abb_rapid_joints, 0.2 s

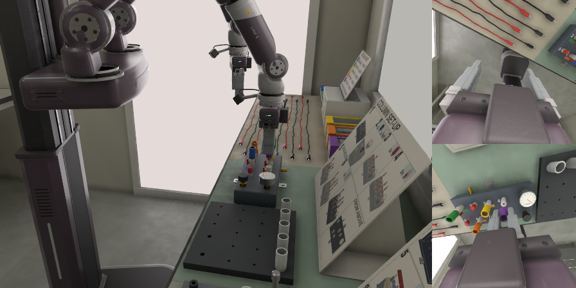R joints -6 38 44 68 -1 30 23, 488 -149 912, 1 -1 -100, -28 -96 1, 18. L joints 5 33 21 101 0 26 -5, 444 219 984, 0 0 -100, 0 -100 0, 94. Torso joints 812. Base. Camera 294 -1039 1297, 5 92 -38, 100 -6 -1
T_ROB_R: MoveAbsJ [-5.6,37.6,43.6,68.2,-1.0,30.2,22.7], vmax, fine, tool0;
T_ROB_R: g_MoveTo 18.1;
T_ROB_L: MoveAbsJ [4.6,32.6,20.7,100.7,0.0,25.9,-4.6], vmax, fine, tool0;
T_ROB_L: g_MoveTo 94.0;
Set_torso [812.5];
Set_base [0.0,0.0,0.0];

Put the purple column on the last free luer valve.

T_ROB_R: MoveAbsJ [-5.1,38.6,43.8,67.6,0.3,29.3,21.1], vmax, fine, tool0;
T_ROB_R: g_MoveTo 15.2;
